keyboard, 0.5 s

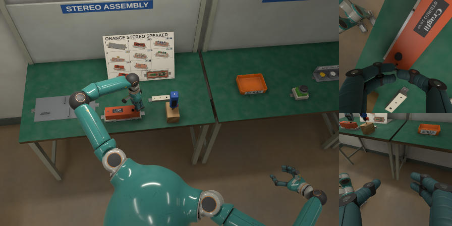R 629 1463 541, -42 58 69, 85 0 52, 62, tips 0 -40 145, 12 39 147, -12 39 147. L -112 1515 943, 6 100 -8, -60 10 79, 1, tips 0 11 129, 12 -9 131, -12 -6 130. Base. Camera 1591, 4 86 51, 100 -5 0

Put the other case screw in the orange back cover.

L> f3 x1 thumb 0 -1 0 index 0 -1 1
